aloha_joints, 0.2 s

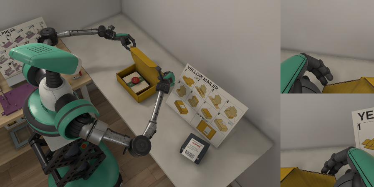R joints 63 52 -50 97 72 -44 62, 631 -133 985, 11 76 -65, 99 -16 -1, 26, tips 15 26 124, 24 68 125, 6 67 125, -10 40 66, -21 39 60. L joints 85 64 -78 96 89 -31 57, 632 188 988, 14 -76 -64, -98 -19 0, 28, tips 16 -25 124, 23 -69 125, 6 -67 125, -10 -40 66, -22 -39 60. Torso joints 222. Base. Camera -55 -827 2061, 37 49 -79, 80 -60 -1
[1.476, 1.117, -1.364, 1.678, 1.557, -0.536, 1.001, 0.29, 0.016, -0.025, 0.124, 0.023, -0.069, 0.125, 0.006, -0.067, 0.125, -0.010, -0.040, 0.066, -0.022, -0.039, 0.060, 1.105, 0.908, -0.873, 1.697, 1.249, -0.771, 1.084, 0.27, 0.015, 0.026, 0.124, 0.024, 0.068, 0.125, 0.006, 0.067, 0.125, -0.010, 0.040, 0.066, -0.021, 0.039, 0.060, 0.222, 0.000, 0.000, 0.000]

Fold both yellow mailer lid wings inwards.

[1.474, 1.117, -1.366, 1.681, 1.545, -0.531, 1.013, 0.22, 0.015, -0.028, 0.124, 0.023, -0.064, 0.125, 0.006, -0.062, 0.125, -0.010, -0.040, 0.066, -0.021, -0.039, 0.060, 1.103, 0.907, -0.874, 1.698, 1.241, -0.768, 1.091, 0.20, 0.015, 0.030, 0.124, 0.024, 0.064, 0.125, 0.006, 0.062, 0.125, -0.010, 0.040, 0.066, -0.021, 0.039, 0.060, 0.222, 0.000, 0.000, 0.000]
